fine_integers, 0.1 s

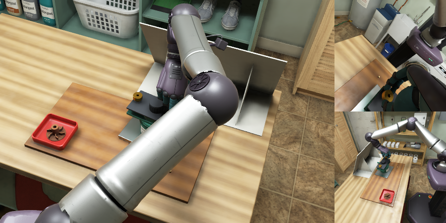R 525 -120 1031, 0 0 -100, -100 -3 0, 18, tips 15 29 124, 24 61 125, 6 63 125, -10 43 56, -22 42 51. Base. Camera -229 -196 1836, 67 9 -73, 20 -98 6
52517,-12043,103089,-22595,21818,-32,1783,1484,2907,12425,2413,6091,12492,558,6289,12543,-1015,4279,5560,-2199,4160,5075,0,0,0

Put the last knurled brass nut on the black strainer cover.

52499,-12019,102466,-23930,20346,-9,304,1624,4427,11978,2266,5505,12318,584,5477,12220,-1063,4237,5605,-2128,4075,5152,-12,-2,0
